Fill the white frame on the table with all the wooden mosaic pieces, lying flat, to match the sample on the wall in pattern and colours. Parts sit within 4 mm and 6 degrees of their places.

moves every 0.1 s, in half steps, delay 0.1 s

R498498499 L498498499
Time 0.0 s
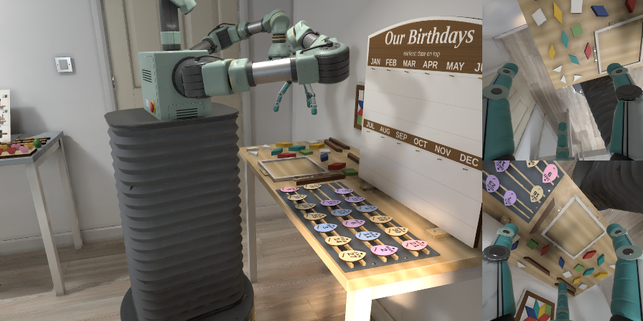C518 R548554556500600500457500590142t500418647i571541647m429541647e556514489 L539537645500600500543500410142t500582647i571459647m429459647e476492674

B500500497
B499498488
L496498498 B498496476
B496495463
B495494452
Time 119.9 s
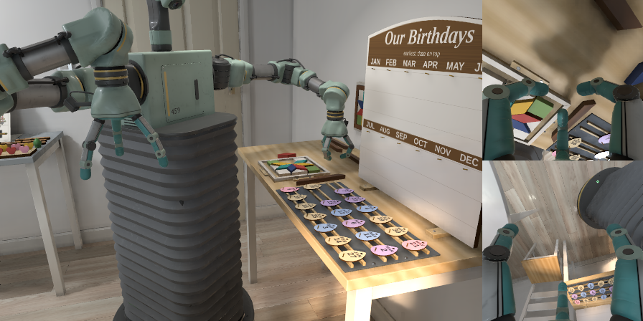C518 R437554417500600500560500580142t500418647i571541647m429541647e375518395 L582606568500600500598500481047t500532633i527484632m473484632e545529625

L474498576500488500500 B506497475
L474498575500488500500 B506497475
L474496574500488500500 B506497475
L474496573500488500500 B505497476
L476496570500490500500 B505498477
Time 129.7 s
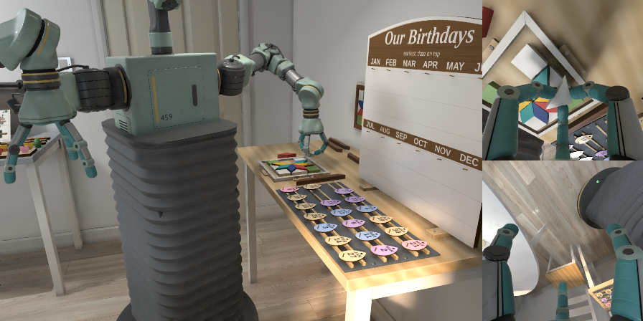C518 R409554411500600500580500560142t500418647i571541647m429541647e343519408 L560605577502600497600498500024t500520632i518490633m483491632e524513626

L395514573498546499500e396462523
L415530561500534500500e421480517
L439542546500522500500m501500500
L468542526
L487534513
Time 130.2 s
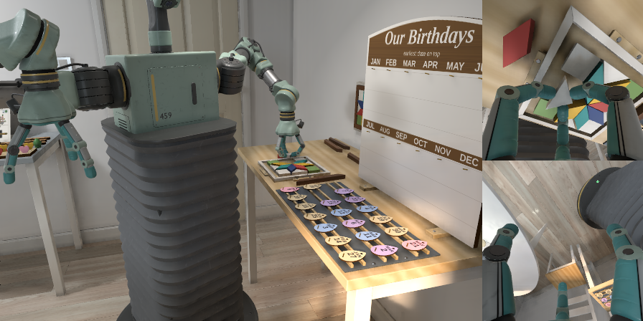C518 R409554411500600500580500560142t500418647i571541647m429541647e343518408 L542610590502600496596497471024t500520632i518490633m483491632e504507632

L498520503
hold
hold
hold
hold
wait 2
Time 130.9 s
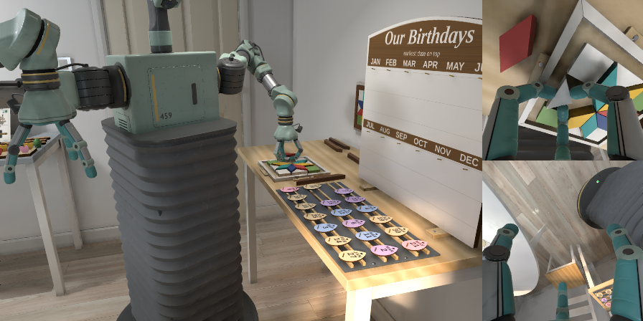C518 R409554411500600500580500560142t500418647i571541647m429541647e343518408 L541614591501600496596498471024t500520632i518490633m483491633e504510632

L500500503
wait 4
L500500500501500498500
hold
L500500500501500496500
L499500502
hold
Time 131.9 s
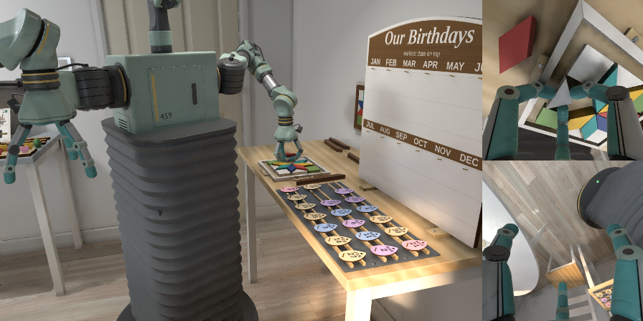C518 R409554411500600500580500560142t500418647i571541647m429541647e343518408 L541615591502600497596497471024t500520632i518490633m483491633e504510632

L499498502500500500500
hold
hold
hold
Li499500500
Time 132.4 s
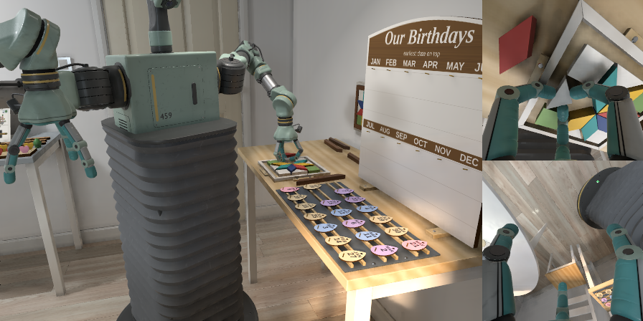C518 R409554411500600500580500560142t500418647i571541647m429541647e343518408 L541615591503600497596496471024t500520632i518490633m483491633e503510632

Lt500501500i501500500m499500500
Lt500503500i502499500m498499500
Lt500504500i503498500m497498500
Lt500505500i504497500m496497500
Lt500509501i508495500m491494500
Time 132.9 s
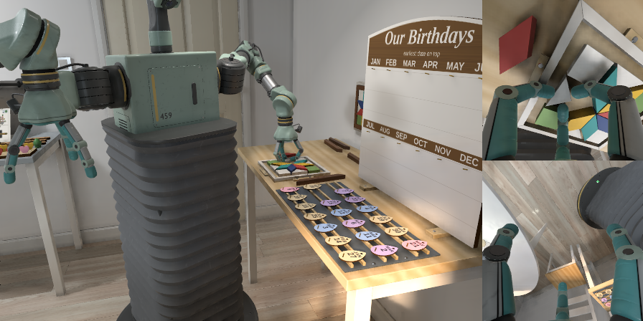C518 R409554411500600500580500560142t500418647i571541647m429541647e343518408 L541615591503600497596496471029t500524632i520489633m481489633e503510632

hold
hold
Lt500502500
hold
L500490500
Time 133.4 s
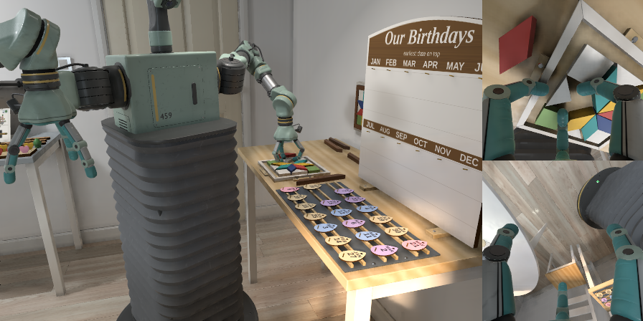C518 R409554411500600500580500560142t500418647i571541647m429541647e343518408 L541615591503600497596496471047t500532633i527485633m473484633e503510632

L501480498499500502500
L508466493495502506500
L518458483490504513500
L537462463483506522500
L551472441478506526500
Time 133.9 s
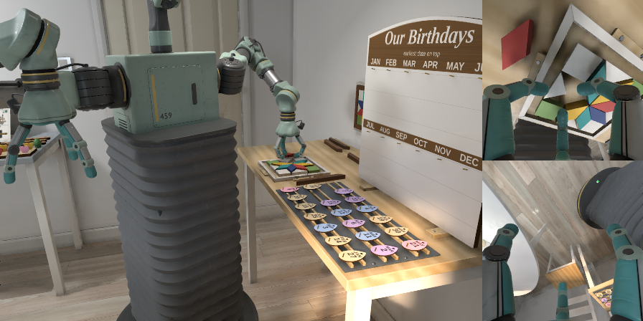C518 R409554411500600500580500560142t500418647i571541647m429541647e343518408 L543609589499600494595499470048t500532633i527485633m472484633e504506631

L559484417479504524500
L557490400488502516500e600534472
L549492388499498504500e604536464
L538492383509494495500e604534457
L530492379515492487500e608538445
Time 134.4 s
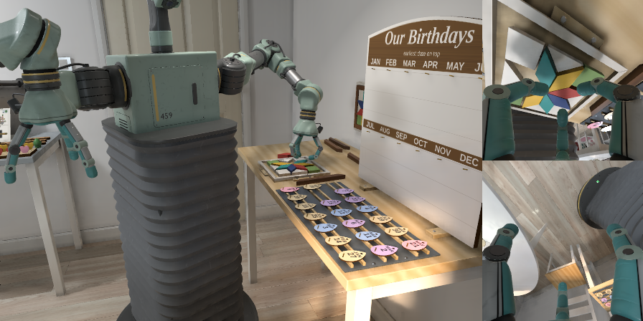C518 R409554411500600500580500560142t500418647i571541647m429541647e343518408 L554606570486598485594509468048t500532633i527485633m472484633e524509626

L526494378517492485500
L524494377515494484500
L521496382513496487500
L516498394510500490500
L512498413508502493500
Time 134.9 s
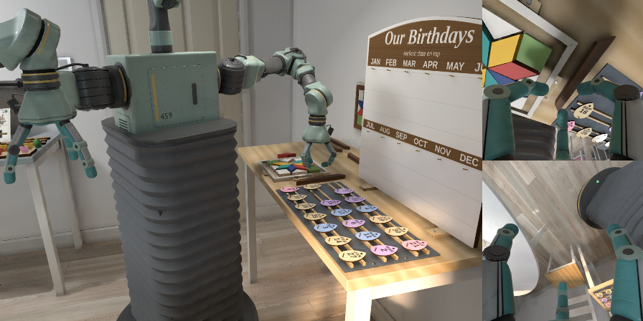C518 R409554411500600500580500560142t500418647i571541647m429541647e343518408 L561605544496600496596503473048t500532633i527485633m472484633e548518612

L508500438505504494500
L503500460505504494500
L499500479
hold
L498498499
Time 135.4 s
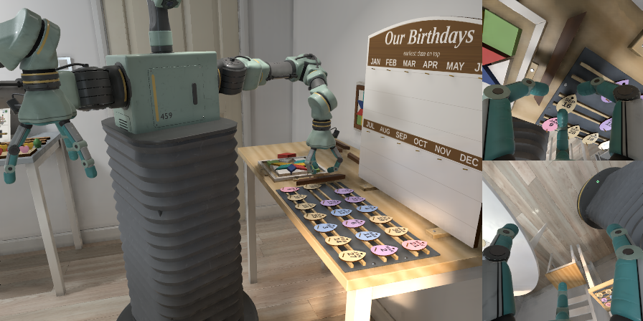C518 R409554411500600500580500560142t500418647i571541647m429541647e343518408 L562606532500600500596500471048t500532633i527485633m472484633e560524599

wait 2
B497501501
B490505503
B479510505
B467516508
B456520511
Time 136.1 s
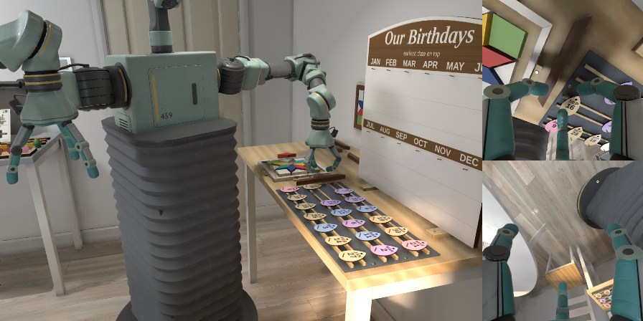C518 R409555414500600501580500560142t500418647i571541647m429541647e343518412 L561606537500600501596500471048t500532633i527485633m472484633e559524604

B449523513
B443526514
B440528515
B439528515
B442526514
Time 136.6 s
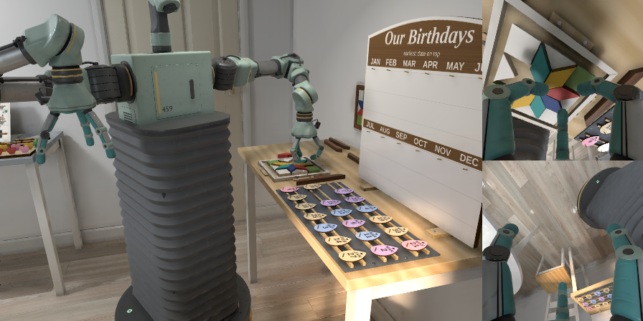C518 R407554443500600500577500564142t500418647i571541647m429541647e341518436 L554606572500600500597500476048t500532633i527485633m472484633e548524639

B446525513
B452522512
B460518510
B471513508
B482509505
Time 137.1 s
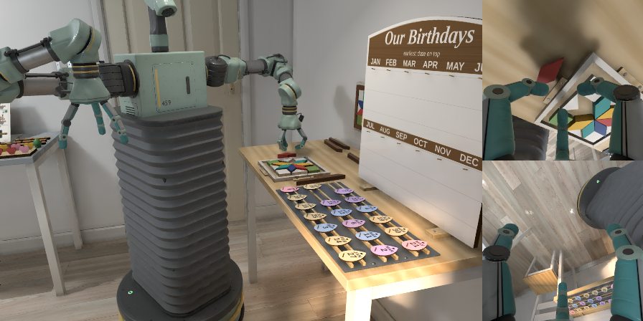C518 R404554471500600500574500567142t500418647i571541647m429541647e339518460 L545606607500600500598500480048t500532633i527485633m472484633e537524672

hold
hold
hold
hold
hold
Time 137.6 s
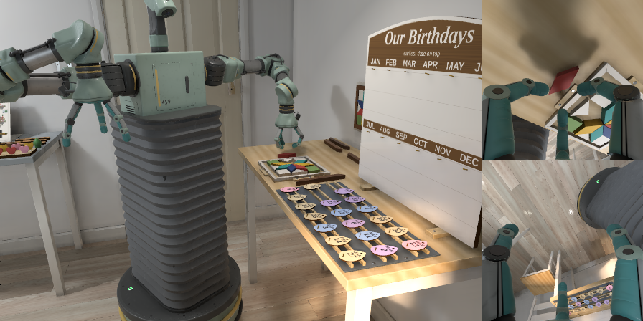C518 R404554474500600500573500568142t500418647i571541647m429541647e339518465 L543606612500600500598500481048t500532633i527485633m472484633e535524678

hold
hold
hold
hold
L500498500500502500500
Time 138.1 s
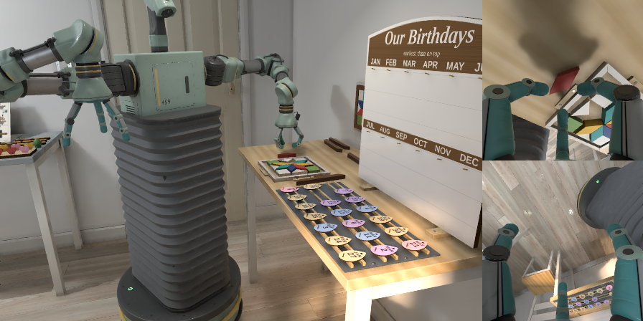C518 R404554475500600500573500568142t500418647i571541647m429541647e338518465 L543606612500600500598500481048t500532633i527485633m472484633e534524678

L501498501500506500500
L503502503500514500500
L504506501500520500500
L503512500500528500500
L503516500500532500500
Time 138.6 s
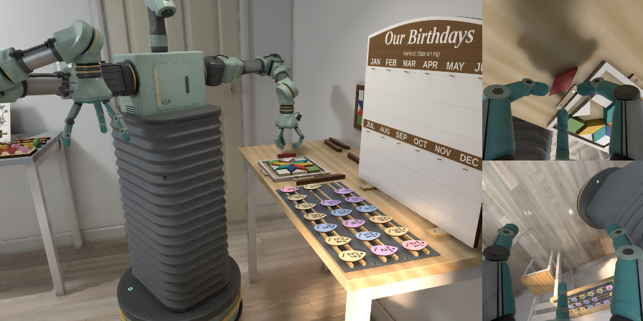C518 R404554475500600500573500568142t500418647i571541647m429541647e338518465 L544607612500600500597500475048t500532633i527485633m472484633e535524678

L501518501500530500500
L500520503500526500500
L499520501
L499520501499508499500
L499514501
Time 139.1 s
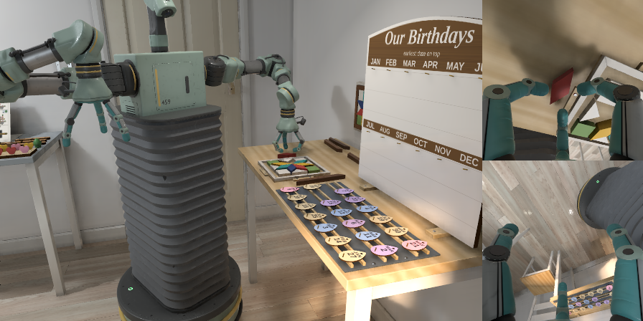C518 R404554475500600500573500568142t500418647i571541647m429541647e338518465 L544611612500600500590500456048t500532633i527485633m472484633e536525676

hold
hold
hold
L497504500t500496500i496502500m504502500
L497510500t500495500i495502500
L497510500i495502500m504503500
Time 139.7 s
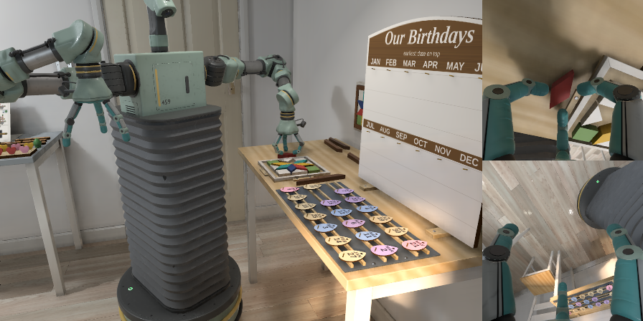C518 R404554475500600500573500568142t500418647i571541647m429541647e338518465 L544613612500600500589500455047t500531633i527485633m473484633e536525676

Lt500494500i495503500m504503500
L499500501501500499500t500494500i496503500m504503500
Li500501500m505502500
Lt500501499i501500500m505502500
Lt500500498i497502498m502501498
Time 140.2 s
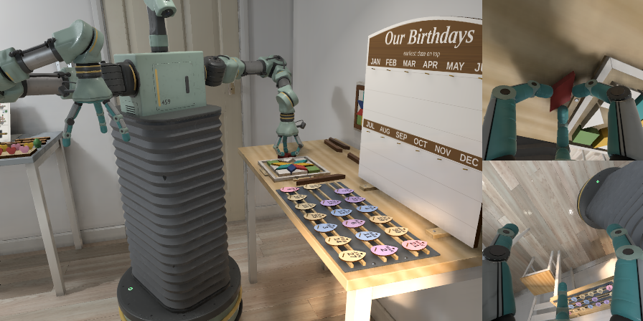C518 R404554475500600500573500568142t500418647i571541647m429541647e338518465 L544614612501600500589500455033t500524634i521487633m479488633e537526675

Lt500498498i494504497m504502497
L499498501
L499490501
L499478499500502500500
L496460487500510500500
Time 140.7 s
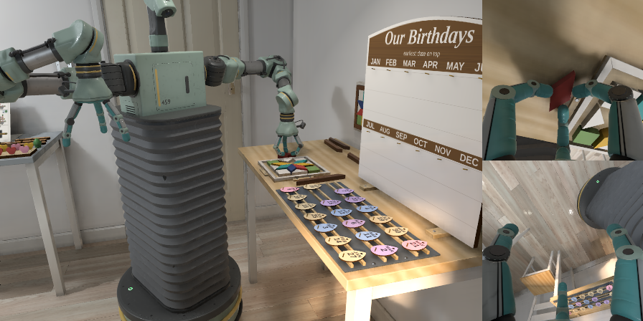C518 R404554475500600500573500568142t500418647i571541647m429541647e338518465 L544614612501600501589500455032t500524632i522488633m480490632e537526675

L494448472500522500500
L488450452500542500500
L483462437500562500500
L483476428500578500500
L482486427500584500500
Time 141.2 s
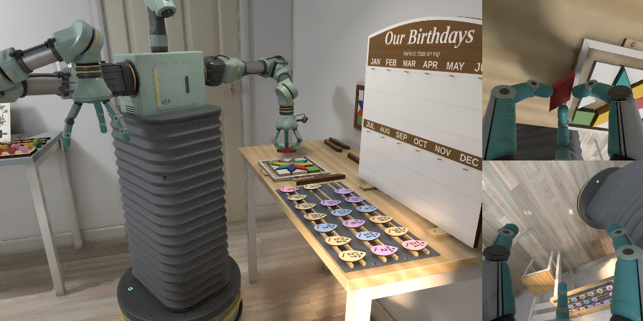C518 R404554475500600500573500568142t500418647i571541647m429541647e338518465 L543606605501600500578500437032t500524632i522488633m480490632e539527672

L482492427500584503500
L480496428500580503500
L482502432500572500500e540520424
L485508441499560499500t500497498m504500499
L489514456499540499500
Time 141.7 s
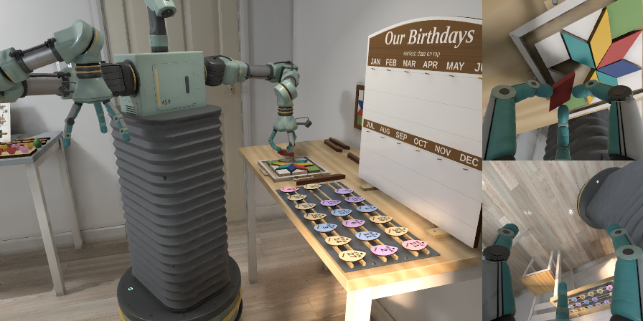C518 R404554475500600500573500568142t500418647i571541647m429541647e338518465 L539604589500600500528501404032t500524632i522488633m480490632e549533657

L492516473500522500500
L497512489
hold
L499500501
hold
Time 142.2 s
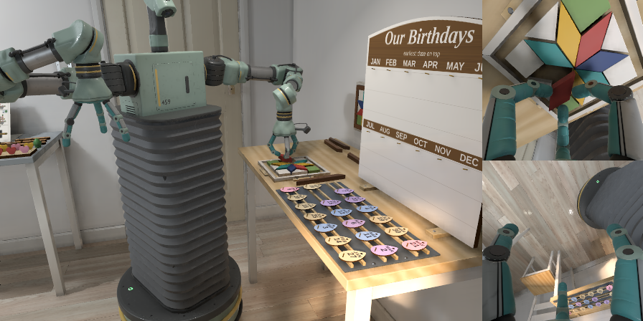C518 R404554474500600500573500568142t500418647i571541647m429541647e338518465 L538607583500600501510501400032t500524632i522487633m480489632e552535650

hold
L499498501501498499500
L499500501503496497500
L499504501
L499512501
L499518501t500498499i493504496m504499499
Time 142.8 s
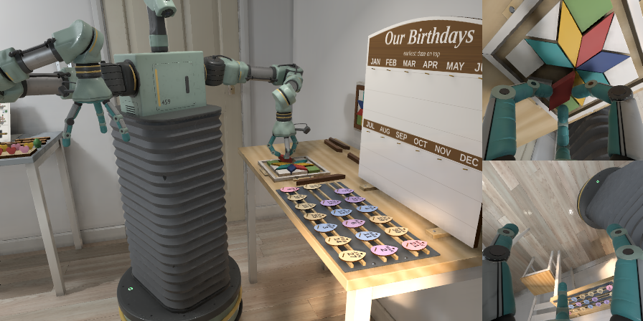C518 R404554475500600500573500568142t500418647i571541647m429541647e338518465 L538608583501600502511501401032t500524632i522487633m480489632e552535649

L499520501
L499516501
L497510500500502500500
L497506500t500499499i495504496m502499499
hold
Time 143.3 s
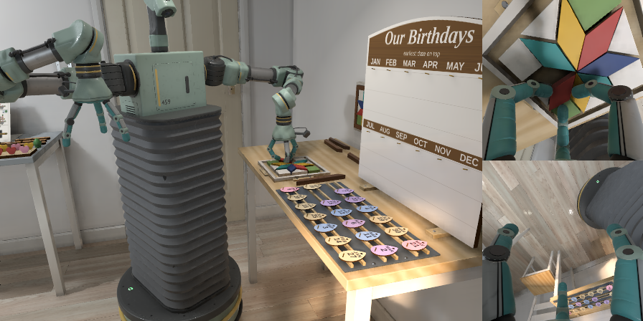C518 R404554475500600500573500568142t500418647i571541647m429541647e338518465 L538612583501600502511502401032t500524632i522487633m480489633e552537649

Li495504497
hold
hold
Lt500499500i497501499m501500500
Lt500500501i499500500m500501500
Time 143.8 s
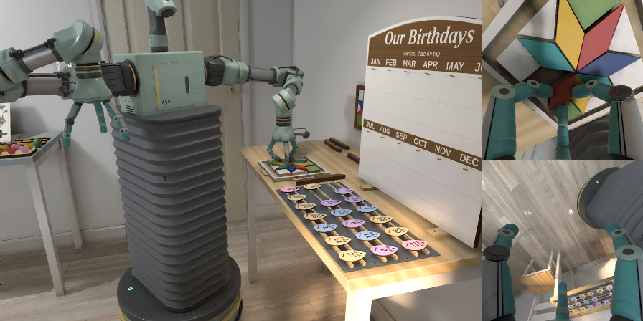C518 R404554475500600500573500568142t500418647i571541647m429541647e338518465 L538612583501600502511502401033t500525632i522488632m480489632e552537648

Lt500502500i501499500m498499500
Lt500503500i503499500m497498500
Lt500505500i504498500m495497500
Lt500506500i505497500m494496500
Lt500504500
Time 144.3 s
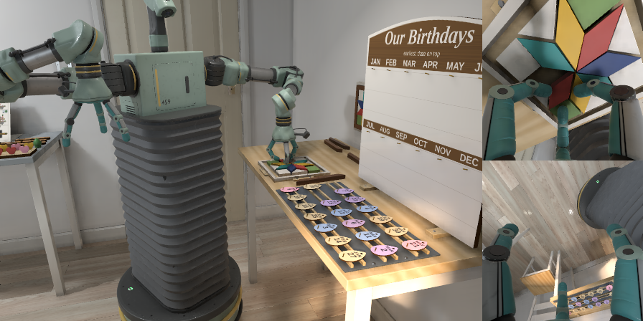C518 R404554475500600500573500568142t500418647i571541647m429541647e338518465 L538612583501600502511502401038t500527632i524487633m477487633e552537648

hold
L500492500
L500484500
L504470504499492499500
L510456510499480499500
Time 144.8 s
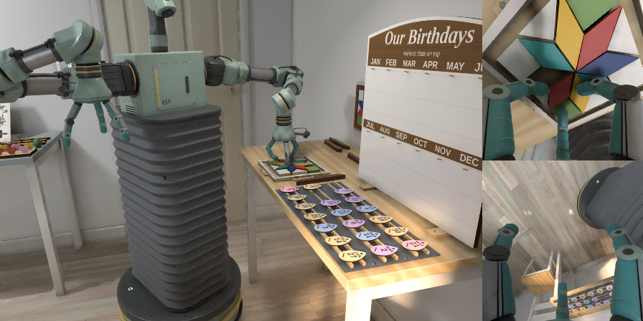C518 R404554475500600500573500568142t500418647i571541647m429541647e338518465 L538611583501600502511502401047t500532632i528484633m472484633e552537648

L523452517499462499500
L536458521496442499500
L547470526496428499500
L553480529496418499500
L554488533497416500500
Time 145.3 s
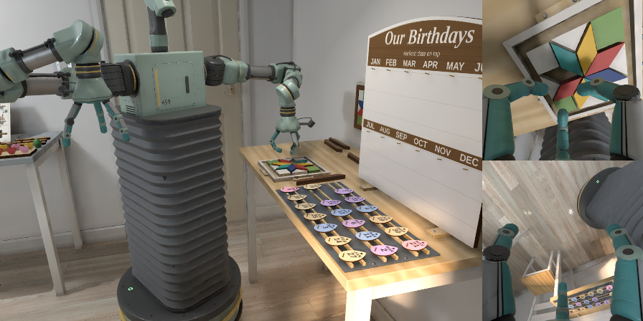C518 R404554475500600500573500568142t500418647i571541647m429541647e338518465 L543603586502600500540499408047t500532632i528484633m472484633e550533655

L554492533499414501500
L557494533497416503500
L559496531499416504500
L559498531500416503500
L557500533500414503500
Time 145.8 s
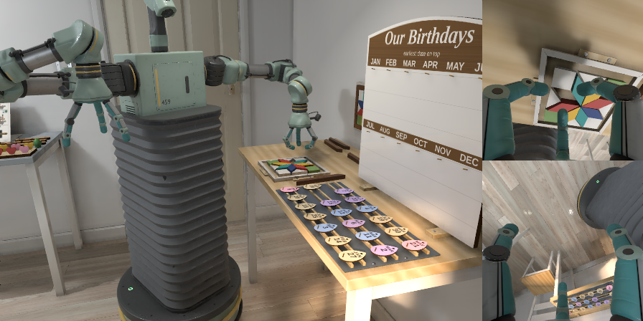C518 R404554475500600500573500568142t500418647i571541647m429541647e338518465 L556602592501600499587499450047t500532632i528484633m472484633e546531662

L559500531500414500500
L560504533499416501500
L560504533500416500500
L559506531500416500500
L554506527501424499500
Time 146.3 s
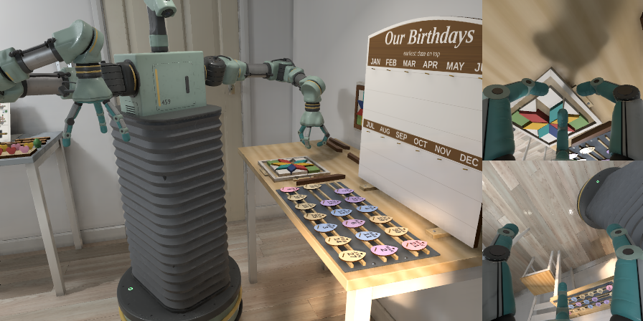C518 R404554475500600500573500568142t500418647i571541647m429541647e338518465 L569603599499600499599501511047t500532632i528484633m472484633e545530665

L549506525501434499500
L537504519501448499500
L523502514501464499500
L511500508501478499500
L504498504
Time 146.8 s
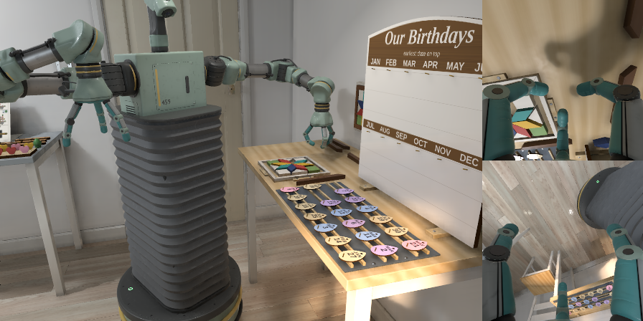C518 R404554475500600500573500568142t500418647i571541647m429541647e338518465 L578604604500600500583501555047t500532632i528484633m472484633e545530664

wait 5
L497496500
hold
hold
hold
B503503497
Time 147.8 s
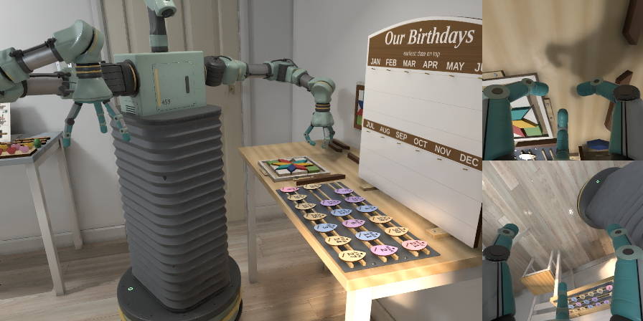C518 R404554475500600500573500568142t500418647i571541647m429541647e338518465 L579604605500600500581500559047t500532632i528484633m472484633e545530664

B513511489
B525521479
B533528472
B535529471
B529525476
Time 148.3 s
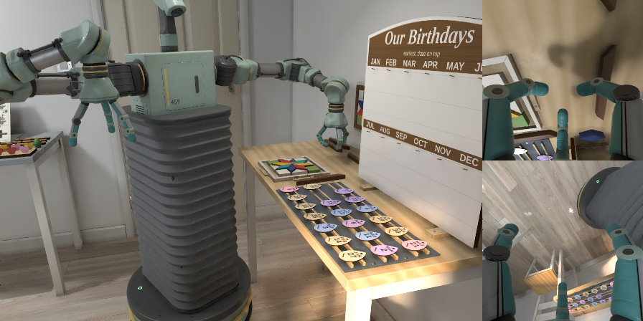C518 R410554474500600500578500563142t500418647i571541647m429541647e344518467 L594604593500600500584500554047t500532632i528484633m472484633e560530656

B517515486
hold
hold
hold
hold
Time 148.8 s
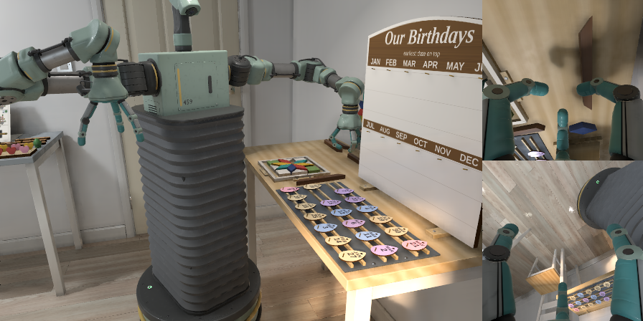C518 R413554474500600500580500560142t500418647i571541647m429541647e347519471 L601603586501600500586499551047t500532632i528484633m472484633e573530649

hold
R508498499
hold
hold
hold
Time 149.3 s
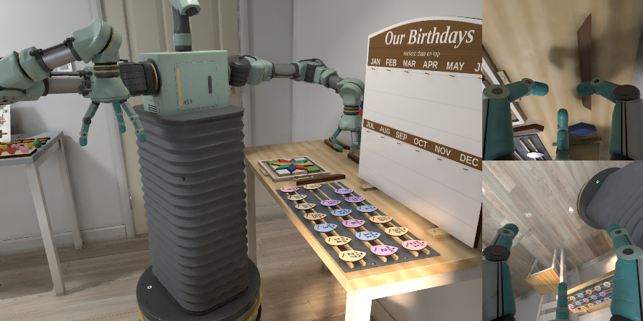C518 R415554474500600500580500561142t500418647i571541647m429541647e349518470 L602605586500600500586500551047t500532632i528484633m472484633e574530649

hold
hold
hold
Lt500501501
Lt500507506i506496506m494496506
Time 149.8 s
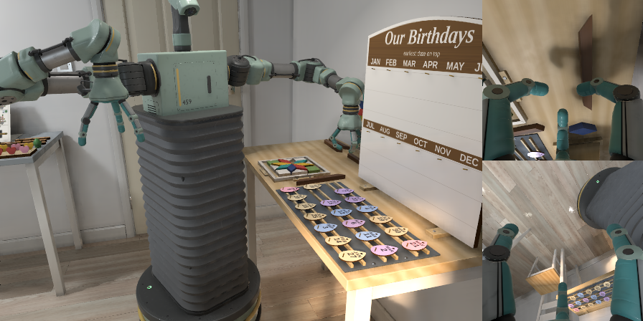C518 R415554474500600500580500560142t500418647i571541647m429541647e348518470 L602604586500600500586500551047t500532632i528484633m472484633e574530649

Lt500523514i520488514m480488514
Lt500535514i532481514m468481514
Lt500542508i536479508m464479508
hold
Lt500516498i514492498m486492498
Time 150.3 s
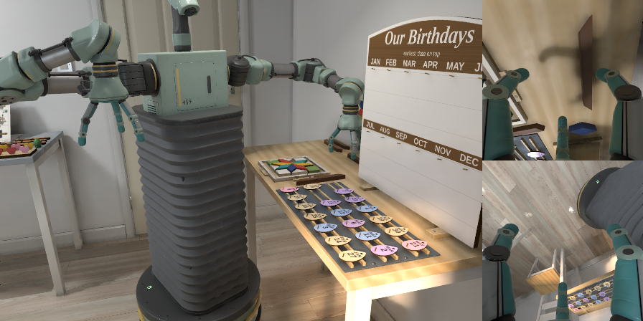C518 R415554474500600500580500560142t500418647i571541647m429541647e348518470 L602604586500600500586500551129t500572649i563464648m437464648e574530649

hold
hold
L501496496500494500500t500494500i496503500m504503500
L506494489500488500500t500485500i489506500m511507500
L517492475500476503500t500487500i489506500m511506500
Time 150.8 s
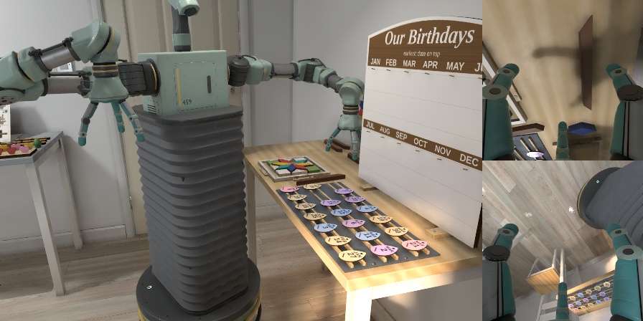C518 R415554474500600500580500560142t500418647i571541647m429541647e348518470 L602604586500600500585500552141t500578647i568461647m432461647e574530649

L529490460500464503500t500491500i490506500m510506500
L543490439502450501500t500495500i490506500m510506500
L554492423500442500500t500496500i490506500m510506500
L560494415500438500500t500496500i491505500m509505500
L561496413500438500500t500494500i496502500m504502500
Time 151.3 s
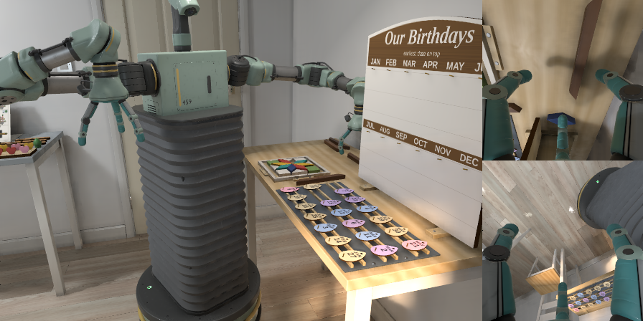C518 R415554474500600500580500560142t500418647i571541647m429541647e348518470 L610603574498600500565501576106t500564647i552470647m448471647e578534638

L559498416500438500500t500492500i497502500m503501500
L553500420499440502500t500501500i497502500m503502500
L546502426498444503500t500499500i491505500m509505500
L538506433498448503500t500497500i499500500m501500500
L526510439500460497500t500496500i498501500m502501500
